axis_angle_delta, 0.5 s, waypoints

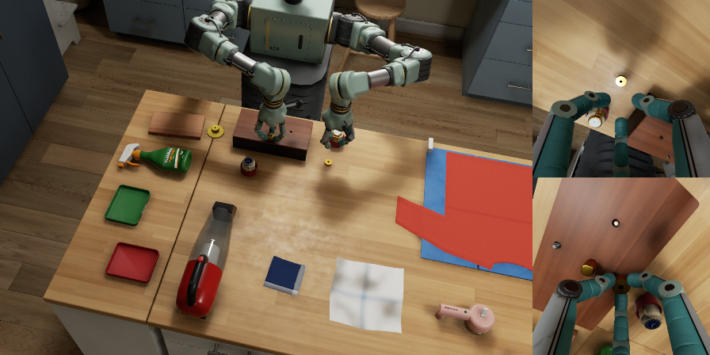R 497 32 82, 0 0 -100, 100 7 0, 18, tips 0 -17 147, 15 9 146, -15 8 146. L 509 232 125, 0 0 -100, 87 -49 0, 33, tips 0 24 146, 21 -12 146, -21 -12 146. Base. Camera 1658 226 1439, -59 -10 -80, -22 98 3

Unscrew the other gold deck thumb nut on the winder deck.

right position: 0.1 0.0 0.2; rotation: 0.00 0.01 1.00 16.6; gripper: 0.3; thumb: 0.0 1.1 -0.5; index: -1.2 -1.0 -0.7; middle: 1.4 -0.7 -0.7
left position: 0.0 0.0 0.0; gripper: 3.2; thumb: 0.0 0.0 0.0; index: -0.1 0.0 0.0; middle: -0.1 0.0 0.0
base: 0.0 0.0 0.0
